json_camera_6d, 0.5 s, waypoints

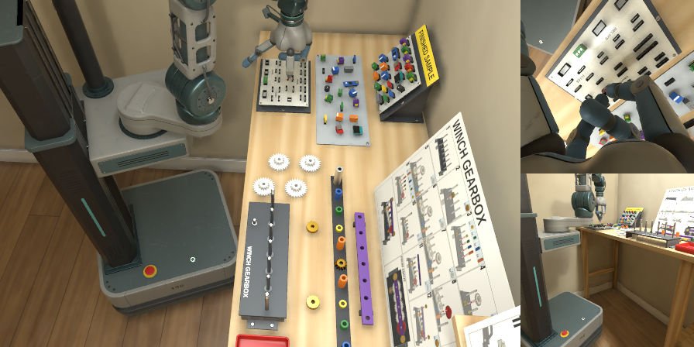R 83 -295 1263, 2 59 81, 100 4 -5, 81, tips 0 -123 138, 11 0 154, 0 -23 105, -10 0 154. Base. Camera 1725, -1 -59 -81
{"arm": {"position": [0.083, -0.295, 1.263], "rotation": [0.064, -0.806, 0.589, 0.998, 0.041, -0.053], "gripper": 0.081, "thumb": [0.000, -0.123, 0.138], "index": [0.011, 0.000, 0.154], "middle": [0.000, -0.023, 0.105], "ring": [-0.010, 0.000, 0.154]}, "base": [0.000, 0.000, 0.000]}

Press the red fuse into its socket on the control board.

{"arm": {"position": [0.056, -0.269, 1.266], "rotation": [0.064, -0.804, 0.591, 0.998, 0.047, -0.045], "gripper": 0.081, "thumb": [0.000, -0.126, 0.135], "index": [-0.003, 0.000, 0.145], "middle": [0.000, -0.024, 0.105], "ring": [0.004, 0.000, 0.145]}, "base": [0.000, 0.000, 0.000]}
